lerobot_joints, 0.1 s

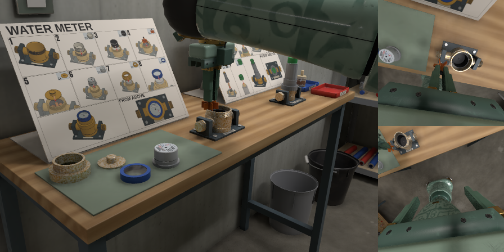R joints 147 30 -92 105 -92 123 -145, 399 -105 318, 0 0 -100, 0 -100 0, 110. L joints 113 22 -95 78 133 -109 97, 588 106 104, 0 0 -100, 11 -99 0, 8. Torso joints 215. Base. Camera 37 673 319, 69 -63 -35, -67 -74 2
{"right_j1.pos": 146.7, "right_j2.pos": 30.3, "right_j3.pos": -91.8, "right_j4.pos": 104.7, "right_j5.pos": -91.6, "right_j6.pos": 123.2, "right_j7.pos": -145.4, "right_grip.pos": 100, "left_j1.pos": 112.6, "left_j2.pos": 21.7, "left_j3.pos": -95.5, "left_j4.pos": 78.4, "left_j5.pos": 133.1, "left_j6.pos": -108.6, "left_j7.pos": 97.5, "left_grip.pos": 7, "t1.pos": 215.4, "forward.pos": 0.0, "left.pos": 0.0, "turn_left.pos": 0.0}

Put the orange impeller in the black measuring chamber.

{"right_j1.pos": 146.7, "right_j2.pos": 30.3, "right_j3.pos": -91.8, "right_j4.pos": 104.7, "right_j5.pos": -91.6, "right_j6.pos": 123.2, "right_j7.pos": -145.4, "right_grip.pos": 100, "left_j1.pos": 111.8, "left_j2.pos": 13.5, "left_j3.pos": -95.1, "left_j4.pos": 69.1, "left_j5.pos": 132.9, "left_j6.pos": -108.6, "left_j7.pos": 96.3, "left_grip.pos": 5, "t1.pos": 215.4, "forward.pos": 0.0, "left.pos": 0.1, "turn_left.pos": 0.0}
